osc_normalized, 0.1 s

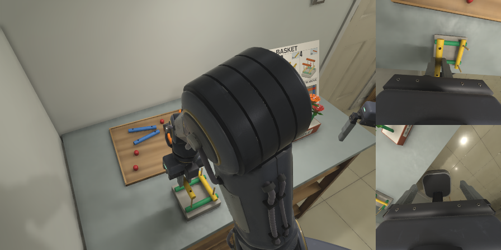R 441 -58 1049, 0 0 -100, 0 -100 0, 110. L 223 411 948, 0 1 -100, 69 -72 -1, 15. Base. Camera -128 320 1557, 67 17 -72, 28 -96 4

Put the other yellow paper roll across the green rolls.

[0.000, 0.000, 0.000, 0.000, 0.000, 0.000, -1.00, -0.006, -0.014, -0.012, 0.000, 0.000, 0.000, 0.79, 0.000, 0.000, 0.000]
